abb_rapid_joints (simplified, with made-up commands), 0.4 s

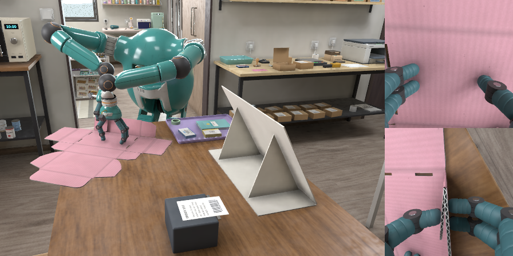R joints 128 57 -109 124 -109 62 104, 472 -105 39, 31 0 -95, -95 5 -31, 4, tips 0 -15 128, 12 6 130, -12 6 131. L joints 111 29 -81 66 -91 82 -32, 582 -5 19, 1 1 -100, -5 -100 -1, 72, tips 0 44 145, 12 -44 146, -12 -45 146. Torso joints 372. Base. Camera 1648 544 545, -91 -18 -38, -20 98 2
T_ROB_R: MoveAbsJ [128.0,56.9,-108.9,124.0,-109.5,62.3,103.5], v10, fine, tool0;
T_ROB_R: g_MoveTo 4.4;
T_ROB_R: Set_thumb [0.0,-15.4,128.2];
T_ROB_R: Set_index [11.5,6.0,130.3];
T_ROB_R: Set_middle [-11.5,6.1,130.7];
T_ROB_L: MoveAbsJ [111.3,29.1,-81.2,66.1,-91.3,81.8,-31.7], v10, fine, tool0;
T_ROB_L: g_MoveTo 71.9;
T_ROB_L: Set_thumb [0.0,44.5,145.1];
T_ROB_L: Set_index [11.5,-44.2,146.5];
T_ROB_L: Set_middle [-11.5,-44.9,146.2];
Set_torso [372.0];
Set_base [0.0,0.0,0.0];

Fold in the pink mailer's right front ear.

T_ROB_R: MoveAbsJ [128.6,58.1,-108.4,122.6,-107.3,62.3,100.7], v40, fine, tool0;
T_ROB_R: g_MoveTo 28.2;
T_ROB_R: Set_thumb [0.0,-29.5,129.4];
T_ROB_R: Set_index [11.5,25.0,129.6];
T_ROB_R: Set_middle [-11.5,25.1,129.9];
T_ROB_L: MoveAbsJ [110.7,28.2,-81.8,65.0,-91.7,81.5,-32.0], v20, fine, tool0;
T_ROB_L: g_MoveTo 73.7;
T_ROB_L: Set_thumb [0.0,47.5,146.2];
T_ROB_L: Set_index [11.5,-44.2,146.8];
T_ROB_L: Set_middle [-11.5,-42.9,147.2];
Set_base [0.2,0.0,0.0];
